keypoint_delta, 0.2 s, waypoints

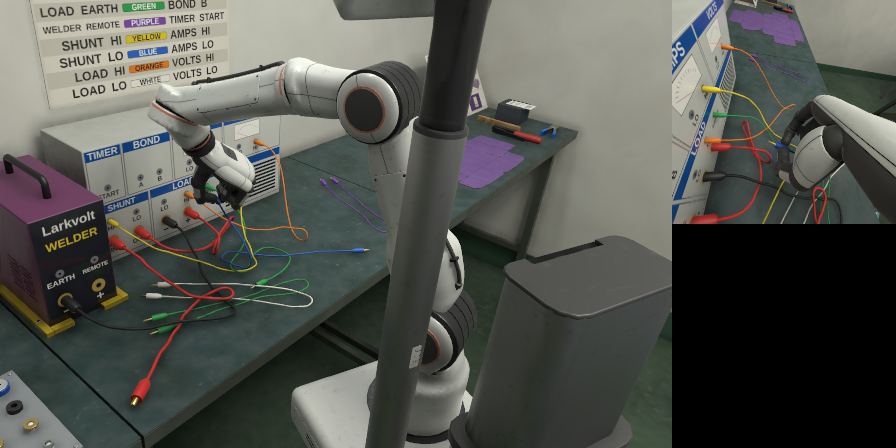R -225 569 1078, -27 94 21, 88 16 45, 0, tips 25 54 154, 27 79 155, 9 64 89, -15 61 79, -31 59 72. Base. Camera 717, 4 49 87, 100 -8 0

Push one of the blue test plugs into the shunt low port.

R459511474487497479482498487t502522488i503479487m500500500r500500500l501499500 B500499500
